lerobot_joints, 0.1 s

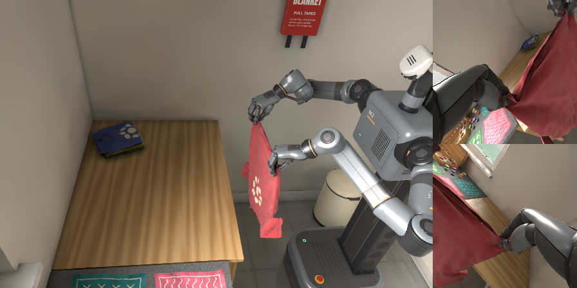R joints 32 58 -20 135 41 -84 44, 552 -172 346, 23 1 -97, 95 23 23, 0, tips 15 38 124, 24 51 125, 6 53 126, -13 47 121. L joints 54 70 -44 136 48 -73 55, 546 107 343, 22 1 -97, -91 37 -20, 0, tips 15 -38 124, 24 -49 125, 6 -49 126, -13 -48 121. Torso joints 636. Base. Camera 930 901 1156, -15 -75 -65, -99 14 8
{"right_j1.pos": 32.4, "right_j2.pos": 57.9, "right_j3.pos": -20.3, "right_j4.pos": 135.0, "right_j5.pos": 41.4, "right_j6.pos": -84.3, "right_j7.pos": 44.0, "right_grip.pos": 0, "right_thumb_x.pos": 14.5, "right_thumb_y.pos": 38.5, "right_thumb_z.pos": 124.2, "right_index_x.pos": 23.8, "right_index_y.pos": 50.6, "right_index_z.pos": 125.0, "right_middle_x.pos": 5.6, "right_middle_y.pos": 53.0, "right_middle_z.pos": 126.0, "right_ring_x.pos": -12.6, "right_ring_y.pos": 47.2, "right_ring_z.pos": 121.0, "left_j1.pos": 53.6, "left_j2.pos": 70.1, "left_j3.pos": -44.3, "left_j4.pos": 135.6, "left_j5.pos": 48.1, "left_j6.pos": -72.9, "left_j7.pos": 54.6, "left_grip.pos": 0, "left_thumb_x.pos": 14.8, "left_thumb_y.pos": -37.5, "left_thumb_z.pos": 123.7, "left_index_x.pos": 23.7, "left_index_y.pos": -49.4, "left_index_z.pos": 124.6, "left_middle_x.pos": 5.6, "left_middle_y.pos": -48.8, "left_middle_z.pos": 125.7, "left_ring_x.pos": -12.6, "left_ring_y.pos": -47.8, "left_ring_z.pos": 120.7, "t1.pos": 635.9, "forward.pos": 0.0, "left.pos": 0.0, "turn_left.pos": 0.0}

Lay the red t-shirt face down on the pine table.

{"right_j1.pos": 29.0, "right_j2.pos": 57.3, "right_j3.pos": -22.9, "right_j4.pos": 134.1, "right_j5.pos": 38.9, "right_j6.pos": -81.9, "right_j7.pos": 43.7, "right_grip.pos": 0, "right_thumb_x.pos": 22.2, "right_thumb_y.pos": 75.6, "right_thumb_z.pos": 106.0, "right_index_x.pos": 21.8, "right_index_y.pos": 28.5, "right_index_z.pos": 113.9, "right_middle_x.pos": 5.6, "right_middle_y.pos": 39.1, "right_middle_z.pos": 119.4, "right_ring_x.pos": -12.7, "right_ring_y.pos": 47.2, "right_ring_z.pos": 121.1, "left_j1.pos": 50.2, "left_j2.pos": 68.7, "left_j3.pos": -47.1, "left_j4.pos": 134.5, "left_j5.pos": 44.5, "left_j6.pos": -70.9, "left_j7.pos": 54.8, "left_grip.pos": 0, "left_thumb_x.pos": 21.2, "left_thumb_y.pos": -72.2, "left_thumb_z.pos": 106.7, "left_index_x.pos": 21.6, "left_index_y.pos": -28.7, "left_index_z.pos": 114.2, "left_middle_x.pos": 5.6, "left_middle_y.pos": -37.5, "left_middle_z.pos": 119.3, "left_ring_x.pos": -12.4, "left_ring_y.pos": -47.8, "left_ring_z.pos": 120.7, "t1.pos": 635.9, "forward.pos": 0.1, "left.pos": 0.0, "turn_left.pos": 0.0}
